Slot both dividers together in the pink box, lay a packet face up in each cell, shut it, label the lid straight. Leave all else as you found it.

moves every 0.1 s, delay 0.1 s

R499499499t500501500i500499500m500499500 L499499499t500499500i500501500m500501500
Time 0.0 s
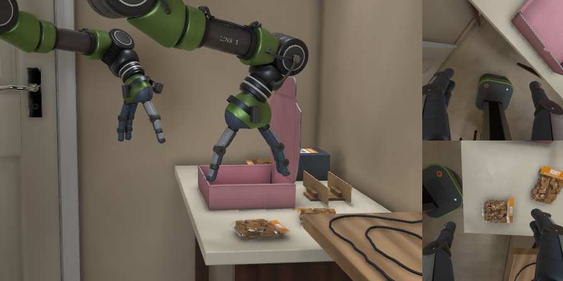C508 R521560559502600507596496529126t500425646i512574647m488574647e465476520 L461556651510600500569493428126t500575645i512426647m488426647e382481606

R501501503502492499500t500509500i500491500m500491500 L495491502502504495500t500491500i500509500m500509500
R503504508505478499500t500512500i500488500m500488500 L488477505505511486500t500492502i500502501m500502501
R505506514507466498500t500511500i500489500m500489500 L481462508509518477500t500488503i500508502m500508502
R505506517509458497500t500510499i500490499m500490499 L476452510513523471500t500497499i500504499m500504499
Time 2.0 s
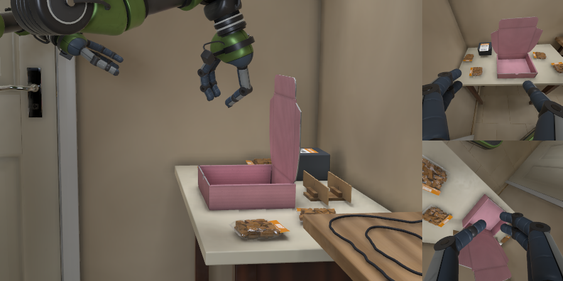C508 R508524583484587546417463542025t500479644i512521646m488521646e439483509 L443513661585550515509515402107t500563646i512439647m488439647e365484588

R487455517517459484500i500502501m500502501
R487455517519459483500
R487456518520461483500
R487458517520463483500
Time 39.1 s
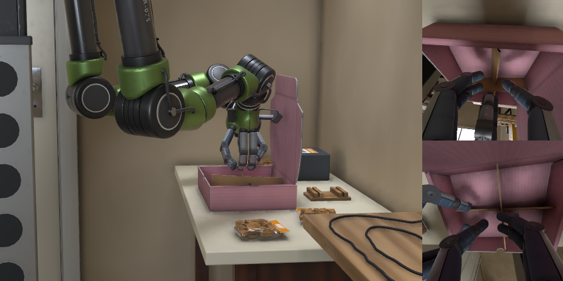C508 R524570637498599510512510401014t500484645i512515647m488515647e474529547 L524573650497587450600506505031t500525645i512476646m488476646e430530639

hold
hold
L499506500t500499500i500501500m500501500
L499512500t500495499i500504499m500504499
L499517499t500499500i500501500m500501500
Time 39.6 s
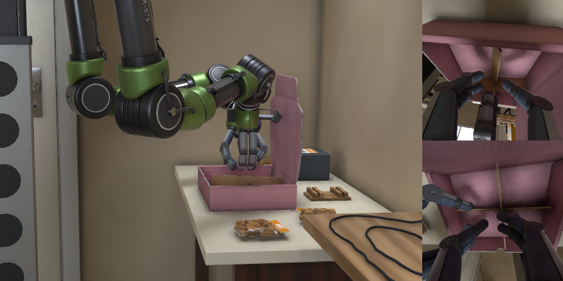C508 R524570637498599510512510401014t500484645i512515647m488515647e474529547 L524573650497586450600507505031t500525645i512476646m488476646e430530639

L500518499t500496499i500503499m500503499
L499519499500499500500t500502501i500499501m500499501
L499517499t500498501i500503501m500503501
L498512499t500499500i500501500m500501500
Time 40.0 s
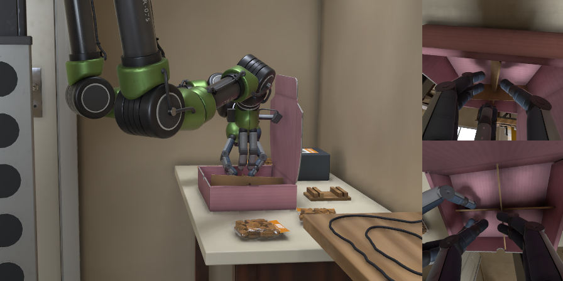C508 R524570637498599510512510401014t500484645i512515647m488515647e474529547 L524580650497586450600507506027t500522645i512478646m488478646e430530639

L498506499t500498500i500503500m500503500
L497502499t500495500i500505500m500505500
L496500499
L496499499t500496500i500505500m500505500
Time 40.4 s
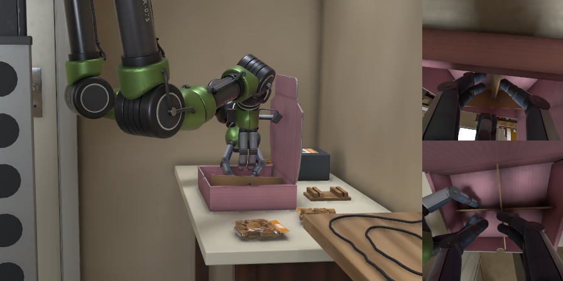C508 R524570637498599510512510401014t500484645i512515647m488515647e474529547 L524583650497586449600507506022t500520645i512481647m488481647e430530639

L496499499t500495500i500505500m500505500
Li500505500m500505500
Lt500496500i500504500m500504500
Lt500498499i500502499m500502499
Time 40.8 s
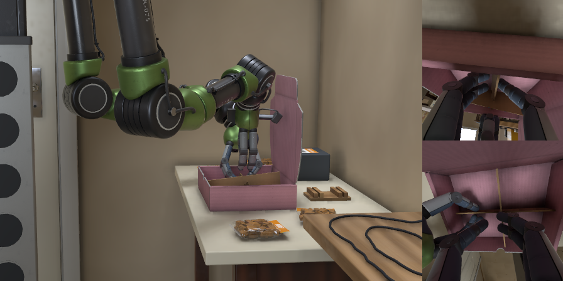C508 R524570637498599510512510401014t500484645i512515647m488515647e474529547 L522582649497586450600507506010t500514645i512487647m488487647e429530638

Lt500495498i500505498m500505498
Lt500496500i500505500m500505500
Li500503501m500503501
Lt500503501i500498501m500503501
